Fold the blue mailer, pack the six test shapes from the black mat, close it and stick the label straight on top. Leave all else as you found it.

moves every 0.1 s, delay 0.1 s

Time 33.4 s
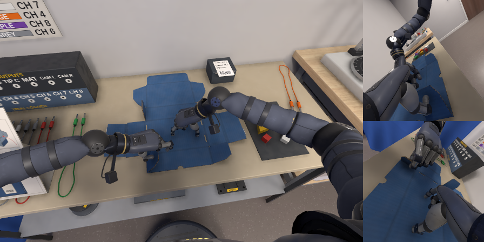C554 R502649346500600501400500503055t515499625i515594625m507544574r490540566l479539560e592594306 L483643320532594511411534470028t516483607i516423607m506456575r490460567l478461560e379585271

L512519502
Rt500502500 L508518501
Rt500502500 L504511501
Ri500499500 L501504501
Rt500501500 Lt500501500
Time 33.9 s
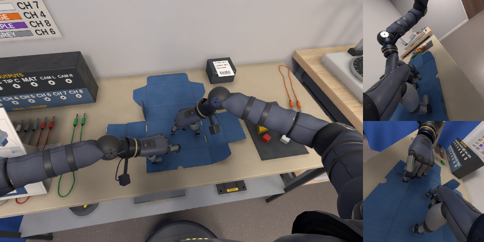C554 R502649346500600501400500503055t515499625i515594626m507544574r490540566l479539560e592594306 L486649321532594511411534471027t516482606i516423607m506457575r490460567l478461560e383589273

Ri501500500
Rt501501500 Lt500502500
Ri501501500
hold
R502504500i500501499 L498500500t500502500
R503499501t501500500 L492483500
R505491502i500501499 L485463499
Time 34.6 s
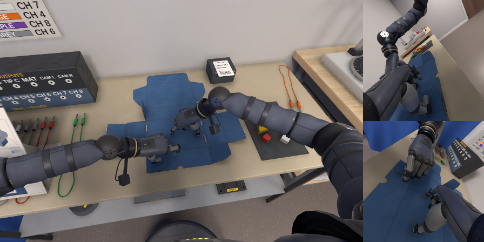C554 R502649345500600500400500503055t515500624i515595625m507544574r490540566l479539560e593593305 L485646321532594511411534470029t516484607i516423607m506457575r490460567l478461560e381587272

R509479505t500498500i500501500 L478455497
R511473507 L476459495
R508482505 L484475496t500499500
R503494502
Ri500499500
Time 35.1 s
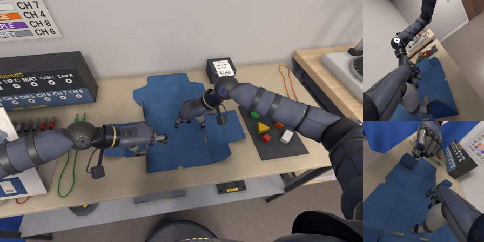C554 R506640348500600500400500503057t515498624i515596625m507544574r490540566l479539560e596589306 L476630319532594511411534470028t516483607i516423607m506457575r490460567l478461560e373578267

hold
hold
hold
R500500498 L500500499t500501500
L500500499
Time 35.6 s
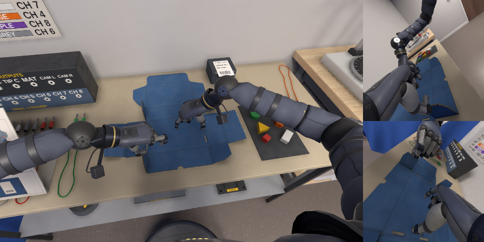C554 R506640348500600500400500503057t515498624i515595625m507544574r490540566l479539560e596589306 L476630319532594511411534470028t516483607i516423607m506457575r490460567l478461560e373578267

R500500499 L500500499
hold
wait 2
R512497508500500504500t500506500i500492496 L501497511498501506500t499506508i499492511e506493516
R525494516500500508500t500510494i500487488 L502495522496501512500t500511515i499485518e513488530
R531493519500501509500t500512489i501485483 L504493528495500514500t499517516e517487534
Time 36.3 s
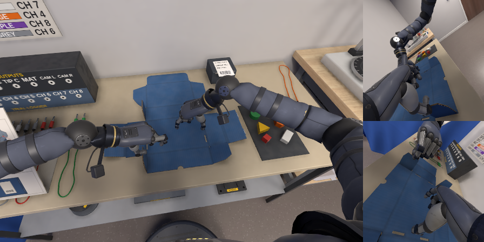C554 R510639350496600500400496503052t515500624i515590624m507544574r490540566l479539560e600589304 L477629322527596509409528471034t516487611i515418614m506457575r490460567l478461560e377575273

R531494519500501509500t500512483i501491486 L504493527495500515500t500513510
R529493518500500509500t500505490 L502493526495500515500i500496501
R527494519500500509500t500505492i500499498 L502496525496500514500
R526500525501500509500t500505499i501496499m500500499l500500499 L507510522498500508500t500501500
R524507532501500508500t500502497i500499500m499500500l500499500 L512526519
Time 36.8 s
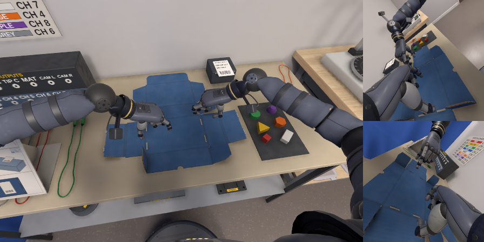C554 R525635361479598501402479504031t516515608i516578607m507544574r490540566l479539560e604589300 L477627336501600500405501469056t515502625i515405625m506457575r490460567l478461560e388570289

R519511536500500506500t500504499i500496499m500500499r500500499l500500499 L512534515
R513512537500500505500t500500499i499502501m500499500r500500501l501500500 L511533511
R508514533 L508530506e513512505
R504516528500500501500r500500501 L506527502
R501521521i500501500 L504522501
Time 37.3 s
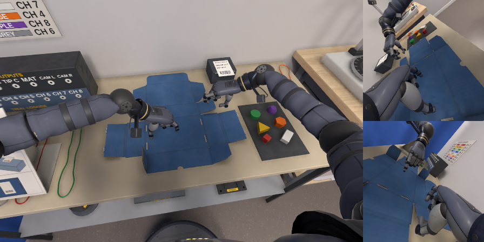C554 R532642379469595501405469503028t516517607i516577608m506543574r490540566l479539559e590591308 L483644342501600500405500469057t515502624i515404625m506457575r490460567l478461560e396578292

R499523513 L502517500
R493517505501500497500 L501509500
R487509501501500496500m500501500
R483503499e498499501
R480499498 Lt500498500
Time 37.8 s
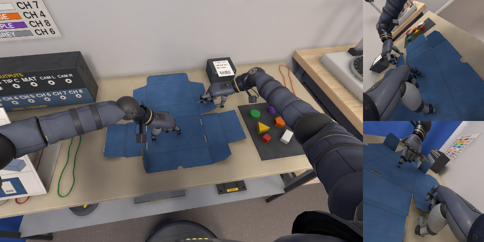C554 R528650384472596501404472503028t516517607i516577608m506543574r490540566l479539559e582592313 L484649343501600500405501469058t515504624i514404625m506457575r490460567l478461560e398581293

R483488498500500503500 Lt500497500i501500500
R484478497500500507500 Lt499497501
R482475497 Lt499496501
R476479497
R471486497t500500499
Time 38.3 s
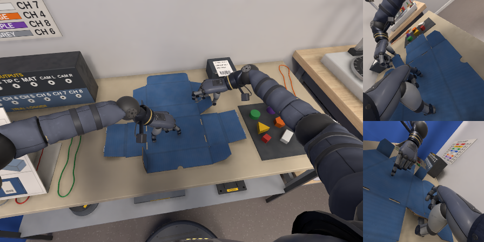C554 R518641382466594501406466503029t516517607i516577608m506544574r490540566l479539559e583592312 L484649343500600500405501469058t515504624i515404625m506457575r490460567l478461560e398581293

R468494496 Lt499495501i501499501
R470503497
R473510497 L499505499500500500500t499495501
R478516497e487505502 Li501501500r500500499
R483518498e488505501 Lt500489501i500510501m500500498r500500498l501500498
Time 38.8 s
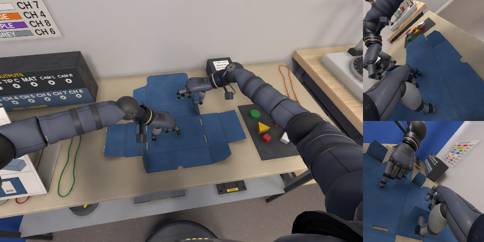C554 R502642380466594501406466503029t516517607i516577608m506544574r490540566l479539559e576594314 L484649343500600500405500469058t515503625i515404626m506457575r490460567l478461560e398581293

R488518499t501499500e488506500 Lt501478501i501520501m500500497r500500497
R492518499e489506499 Lt501470500i501528500r500500497l501500497
R496512500 Lt501475500i501523500m500500497r500500497l501500497
Lt501489500i501509500m500500497r500500497
Lt500501500i500495500m500500497r500500497l501500498
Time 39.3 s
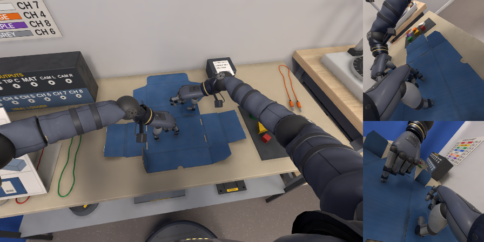C554 R498649380466594501406466503029t516517607i516577608m506544574r490540566l479539559e572596314 L484648343500600501405501469030t515486626i516425626m506456571r490460563l479461556e398580294

Lt501506500i500490500m500500497r500500497l500500498
Lt500508500i499487500m500500497l500500498
Lt500510500i499487500m500500497r500499498l500499498
Rt500499500 Lt501510500i500490500m500499498l500499499
R501500501 Lt500511499i500494499m500499500r499499500l500499500
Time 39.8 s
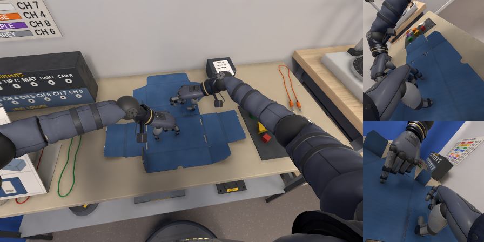C554 R497649380466594502406466503029t517517607i516577608m506544574r490540566l479539559e572596314 L484648343500600501405500469039t514488625i515412626m506456566r491460559l479460553e398580294

R507482502t499499500 Lt501516499i500493499m500500506r500501504l500501504
R514462503 Lt501518498m500500506r500501504
R522455504 Lt501518498m500500506
R528459502 Lt500514497m500500504r500500502l500500502
R536471492e536488490 Lt500503499r500500502l500500502
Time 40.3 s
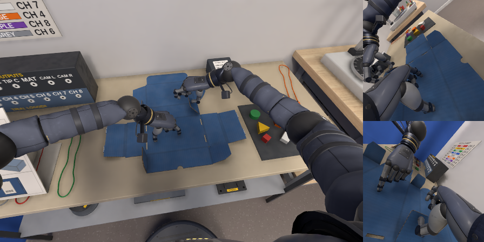C554 R505634380466594502406466503029t516516607i516577608m506544574r490540566l479539559e583590313 L484649343500600501405501469061t515506624i515403625m506456572r490460563l479461557e398581293

R542485480e544492480
R538497468e544498472 Lt500496501r500500502l500500502
R529503460499500500500e541499468 Lt499495501
R524506457499500499500 Lt500494501i501502500
R523507457 Lt500493501
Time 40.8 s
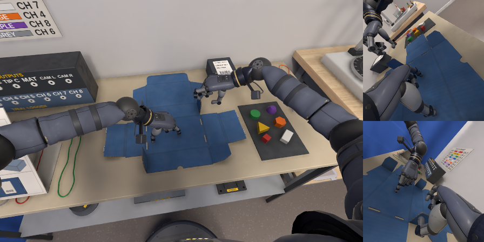C554 R524628365467594502406467503029t516516607i516577608m506544574r490540566l479539559e606588298 L484649343501600501405501469063t515508623i515403625m506456574r490460566l478461560e397581293

R523508457499500499500 L499504500499500501500t500493501
R522508458 Lt500492501
R520512459499499499500 Lt499492501
R518517461e523484472 Li500503501
R514523465 Lt499492501i500504501
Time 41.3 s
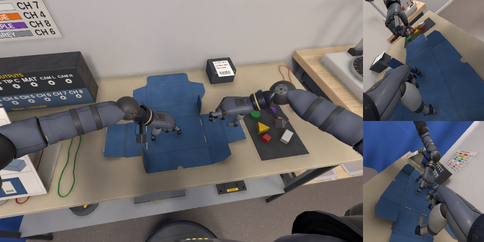C554 R536634341469595501405469503029t516516607i516577608m506544574r490540566l479539559e622581281 L484649343500600500405500469060t515505624i515403625m506456574r490460566l478461560e398581293

R511528471500500500500
R507532478
R503532485 Lt500491502
R494523493499500498500 Li501505502
R487511497499500496500
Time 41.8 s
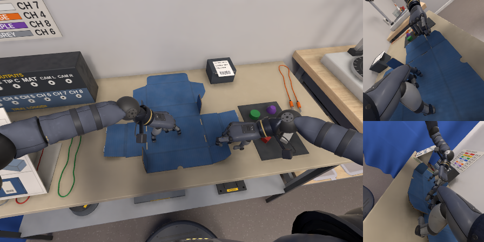C554 R540649328469595501405469503029t516516607i516577608m506544574r490540566l479539559e624583274 L484649343500600500405500469059t515504624i515403625m506456574r490460566l478461560e398581293

R482503499500500497500 L499505499i501505501
R480498498 L499505499t500492501
R482487498500500504500
R485477499500500507500
R482476498500500505500
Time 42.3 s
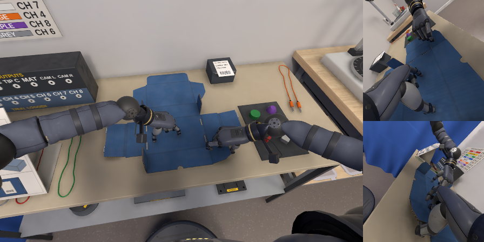C554 R530647327469595501405469503029t516516607i516577608m506544574r490540566l479539559e622585276 L484649343500600500405500469057t515503625i515404625m506456574r490460566l478461560e398581293

R476479497
R471486496t501501500e493503513
R469494496
R470503496
R473510497 Li500505501
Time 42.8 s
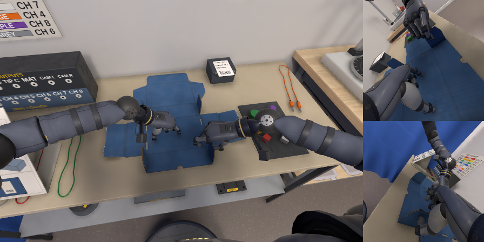C554 R516639325466594501406466503029t516516607i516577608m506544574r490540566l479539559e617588282 L484649343500600500405500469057t515502625i515404625m506456574r490460566l478461560e398581293

R478515498
R483517498
R488519498 Lt501492500
R492518499t499500500
R496511500 Li501505500
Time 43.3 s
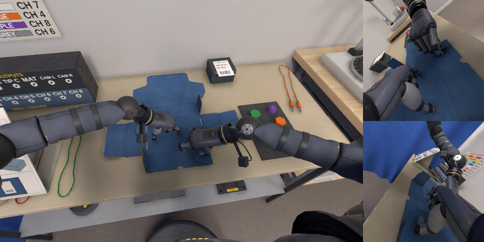C554 R506648323466594501406466503029t517517607i516577608m506544574r490540566l479539559e611596285 L484649343500600500405500469057t515502624i515404626m506456574r490460566l478461560e398581293

hold
Lt501494501
Rt500499500
hold
Lt501495501
Li500503501
hold
Rt500498500 Lt501496501i500502501
hold
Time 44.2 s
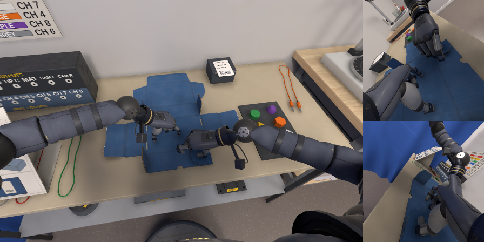C554 R506649323466594501406466503029t516517607i516577608m506544574r490540566l479539559e611596285 L484649343500600500405500469054t515501625i515406626m506456574r490460566l478461560e398581293

hold
Lt501497500
R501499501 Li500501500
R507482502 Lt501498500
R514462503
R522455504 Li500500501
R525461504t500501500 Lt501498500i500499500
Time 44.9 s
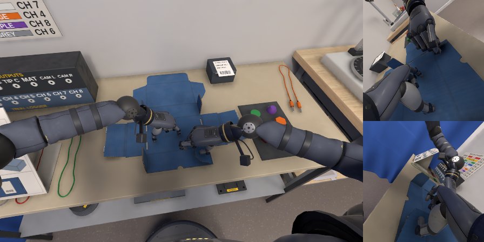C554 R510638324466594501406466503030t516516607i516577608m506544574r490540566l479539559e617588284 L484649343500600500405500469055t515501624i515406626m506456574r490460566l478461560e398581293

R517477503 Lt501499501
hold
R500500501
hold
Lt501500500i499498500
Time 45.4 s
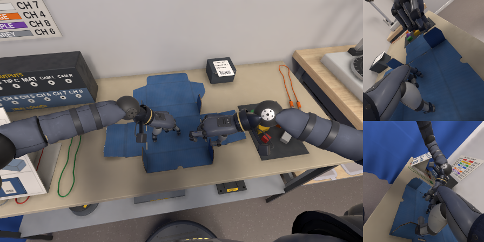C554 R516630325466594501406466503029t516517607i516577608m506544574r490540566l479539559e620584282 L484649343500600500405500469054t515501625i515406626m506456574r490460566l478461560e398580293

hold
R500501502 Li500497499
R500501503 Lt501501499
hold
Lt501501499
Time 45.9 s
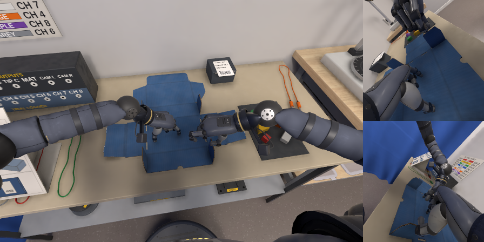C554 R516630325466594501406466503029t516517607i516577608m506544574r490540566l479539559e619584283 L484649343500600500405500469056t515501625i515404625m506456574r490460566l478461560e398580293

hold
hold
R498500498499507498500 L499508499t501502500
R495499495499515496500 L499510499
R493498494499517496500e504492499 L498511499
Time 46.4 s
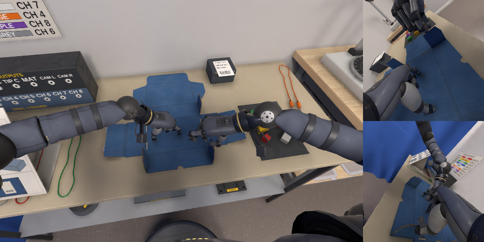C554 R515630324469595504406469514029t516517607i516577608m506544574r490540566l479539559e620583282 L484649343500600500405501469057t515503624i515405625m506456574r490460566l478461560e398581293

R492498494499517497500 Li500498500
R492498495498517497500 Lt501500501
R493498495498517496500
R493498496499517496500
R492499497499518496500 L497511498
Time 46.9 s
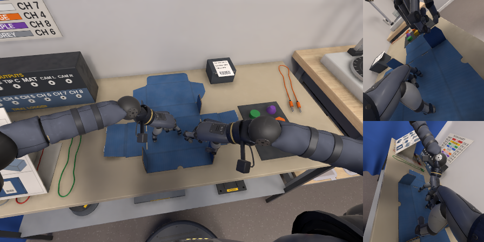C554 R511629321478597510413476543029t516517607i516577608m506544574r490540566l479539559e618588280 L484649343500600500405500469058t516503625i515404625m506456574r490460566l478461560e398581294

R490501497499518497500
R488503496498517497500
R486507496498517497500
R484510497498517497500 Lt500499500
R482511496497517497500 Lt500499500
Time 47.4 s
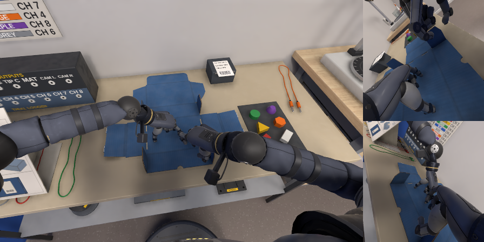C554 R505631318487598512431482570029t516517607i516577608m506544574r490540566l479539559e605606278 L484649343500600500405500469057t515503625i515404625m506456574r490460566l478461560e398581294

R482512496497518497500 Li500499500
R481512496498517497500
R481513496498516498500e460525495
R482517497497515498500e464521495
R483522498497514498500e467517492
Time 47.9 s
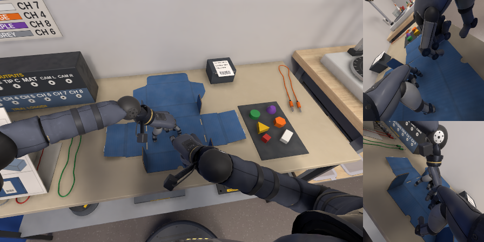C554 R495638316494599510456488589029t516517607i516577608m506544574r490540566l479539559e584621275 L484649343500600500405500469057t515502624i515404625m506456574r490460566l478461560e398581294

R484526499497511498500
R486528500498507498500
R489528501498505499500
R493525502 Li501500500
R496516504499501500500
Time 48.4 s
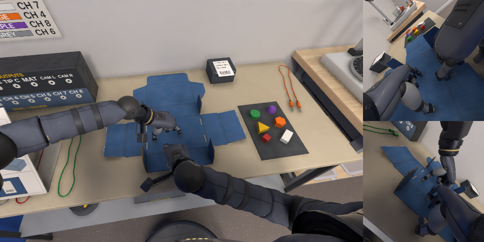C554 R489652315498600507469493595029t516517607i516577608m506544574r490540566l479539559e574626270 L484649343500600500405500469057t515502624i515403625m506456574r490460566l478461560e398581294

R498506507
R499500508
R499500508t500499500 Li500501500
R499500506502500501500
R499499505505500502500
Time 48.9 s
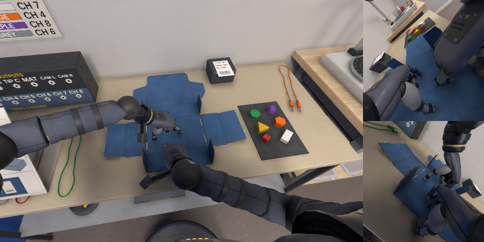C554 R488653317497600507469492595031t516515607i516577608m506544574r490540566l479539559e574626271 L484649343500600500405500469057t515503624i515404625m506456574r490460566l478461560e398581294

R499496504509500503500t500502499
R500492504513500504500 Li501501501
R500488503516500505500e512498493
R500486504516501505500t499504498
R499485505513500504500
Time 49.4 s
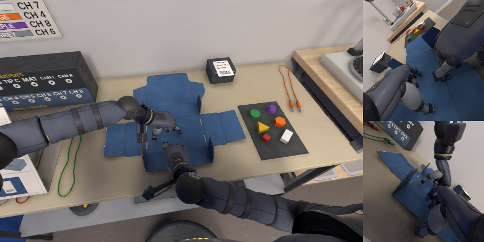C554 R488648318490595530471468590031t517514608i516577608m506544574r490540566l479539559e579626267 L484649344500600501405500469057t514503624i514404626m506456574r490460566l478461560e398581294

R499484507510500503500t498505498
R499484508505500502500t499500500
R499484510t500499501
R498485513498500500500t501498501
R497488511496500499500 Lt502498500i502502500
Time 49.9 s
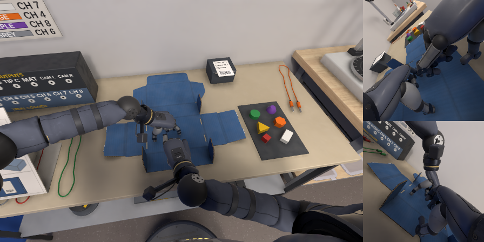C554 R487639323488592538472460587028t516517607i516577608m506544574r490540566l479539559e578625269 L484649343500600501405500469058t514503624i515404626m506456574r490460566l478461560e398581294

R500494495496500498500e496500505
R506501479495500498500
R520513479495500499500
R531522487496500499500
R524516495
